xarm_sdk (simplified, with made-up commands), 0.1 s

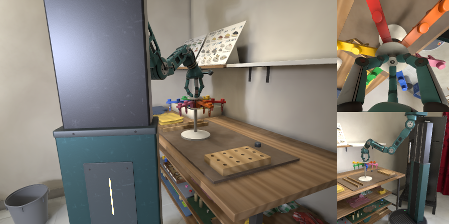R 488 -301 256, 0 -3 -100, -53 85 -2, 21, tips 0 -20 151, 16 9 151, -15 9 150. Base. Camera -591 -144 401, 98 0 -21, -1 -100 -3
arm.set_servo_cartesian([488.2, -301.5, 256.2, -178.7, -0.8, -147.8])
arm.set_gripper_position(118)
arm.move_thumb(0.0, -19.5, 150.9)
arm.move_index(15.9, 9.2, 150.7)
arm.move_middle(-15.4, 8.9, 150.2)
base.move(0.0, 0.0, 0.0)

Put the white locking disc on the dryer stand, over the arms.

arm.set_servo_cartesian([488.3, -300.6, 248.1, -178.7, -0.8, -147.8])
arm.set_gripper_position(32)
arm.move_thumb(0.0, -7.6, 145.9)
arm.move_index(3.9, -1.8, 143.7)
arm.move_middle(-4.4, -1.1, 143.2)
base.move(0.1, 0.0, 0.0)
